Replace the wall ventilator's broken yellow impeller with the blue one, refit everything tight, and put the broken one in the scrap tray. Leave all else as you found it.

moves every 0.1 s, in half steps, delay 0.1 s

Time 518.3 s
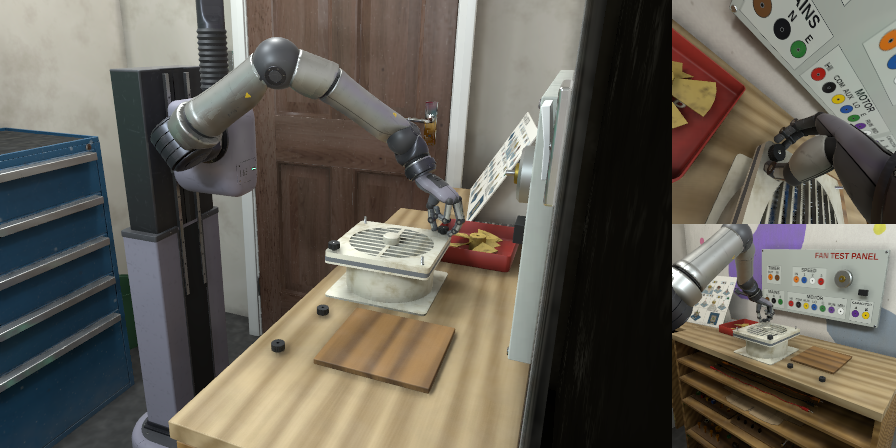C519 R550590504501600500575499434025t512520604i520558605m505559605r491534555e468510500

R499498502500504500500i499495500m500495500r500500501
R501498502t500503500i499495500m500495500
R501498502500510500500t500503500
R501498502500538500500t500501500i500499500m500499500
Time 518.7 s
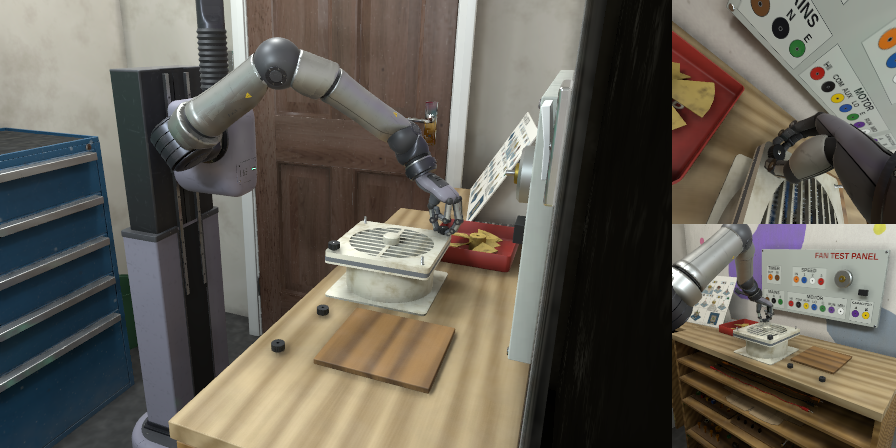C519 R550590504501600500573499432018t512523604i520553606m505553606r491534556e468510501

R499498502500572500500t501507498i500498499m500498498r500500498e529524543
R499498502500594500500t502513496i499496498m500495497
R499498502500602500500t502512497r500500497
R499498502500604500500t502509498
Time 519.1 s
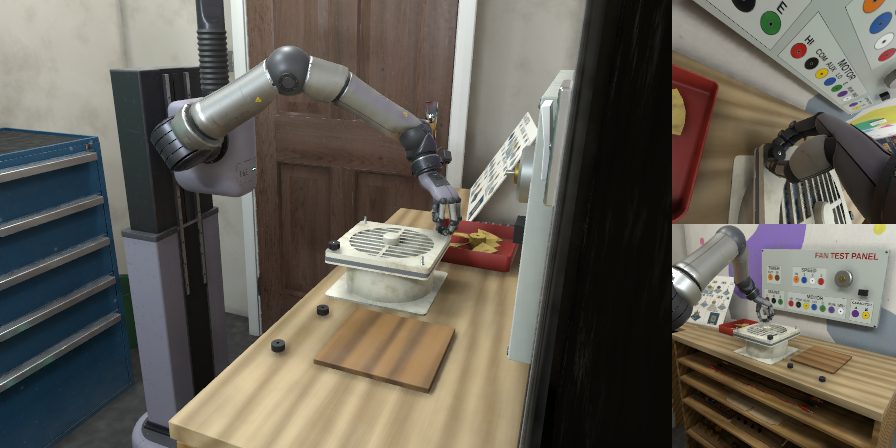C519 R550590504500600500531500405015t510525604i520551605m506554605r491534554e474516510

R498498501500602500500t504509498r500500498
R498498501500592500500t506511497m499494498r500500498
R497498503500578500500t508512497i500496499m499493498r500500498
R497498503500550500500t508513496m499492497r500500498
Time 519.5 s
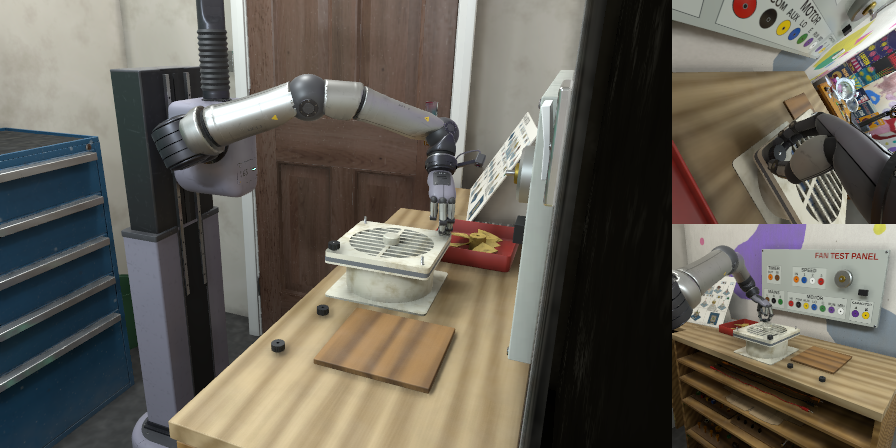C519 R551590504501600500473500404015t510525604i520551604m505554605r491534551e482531519

Ri499496499r500500498
R495498503500508500500m499490496r500501498
Rt505511497r500501498
hold
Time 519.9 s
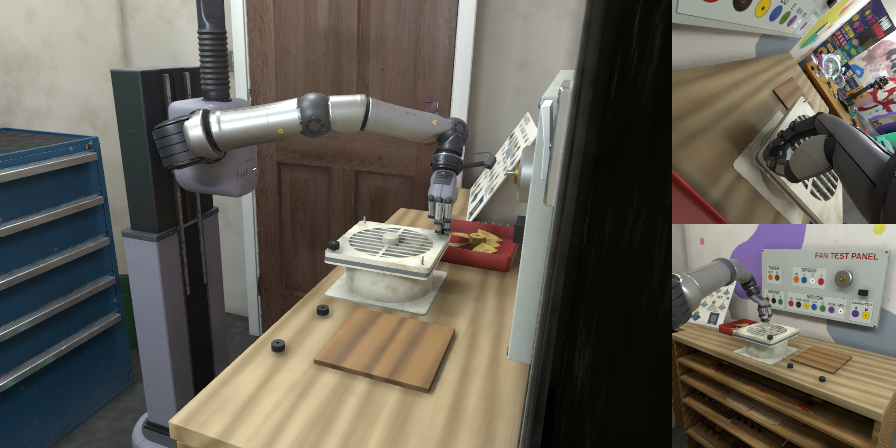C519 R550590504501600500462501407014t511526604i520551605m505555605r491534549e483536521

hold
Rt504509498i499497499m500493498r500501499
R498496501t501503499i500499499m500498499r500501500
R498490501t500499500i500501500m500501500r500500501
R498484499t500498500i500502500m500502500r500499501
R498476499t500497500i500503500m500503500
